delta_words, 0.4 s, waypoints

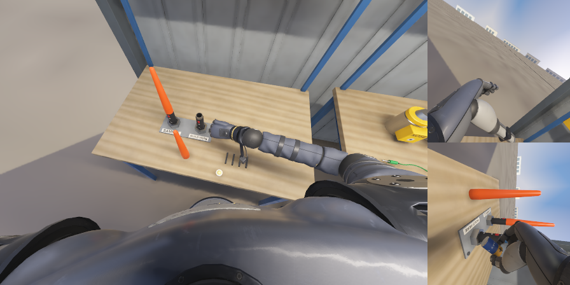R 12 612 380, -12 66 74, -99 -9 -8, 11, tips 15 28 124, 15 63 125, 7 45 62, -10 42 56, -22 42 51. L -503 137 243, 2 35 94, 100 3 -3, 96, tips 15 12 123, 21 -106 124, 4 -106 125, -13 -107 122, -28 -104 102. Base. Head -8 64. Camera 747, 0 90 44, 100 0 0

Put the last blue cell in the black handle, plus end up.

R left 56 up 47 away 46 tipaway 25 ccw 9 tipleft 2 close 11t501517495i503482494m500500500r500499501l500500500 L right 0 B500500500
